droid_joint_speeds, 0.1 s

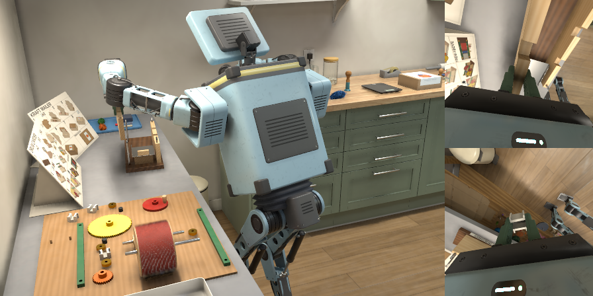R joints 127 31 -104 85 -75 76 107, 575 -145 978, 3 14 -99, -82 -57 -11, 26. L joints 132 44 -99 65 -80 99 5, 600 386 1069, -2 1 -100, -27 -96 0, 20. Torso joints 425. Base. Camera -1310 965 1620, 81 -47 -36, -52 -86 -4

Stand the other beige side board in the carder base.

[0.02, 0.01, 0.00, 0.05, -0.01, 0.00, 0.04, 1.00, 0.01, 0.04, 0.00, 0.06, 0.00, 0.00, 0.02, 1.00, 0.000, 0.113, -0.036, -0.23]
